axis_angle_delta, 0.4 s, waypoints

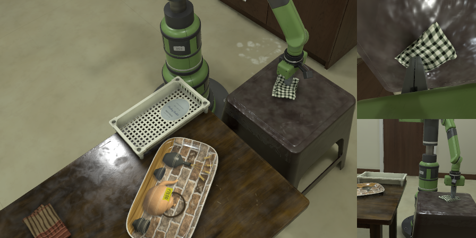R 432 151 471, 0 0 -100, 11 -99 0, 0. Camera 1000 -684 1648, -50 30 -81, 62 78 -9

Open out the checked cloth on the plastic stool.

position: -0.8 0.8 -0.1; rotation: 0.01 0.01 -1.00 17.7
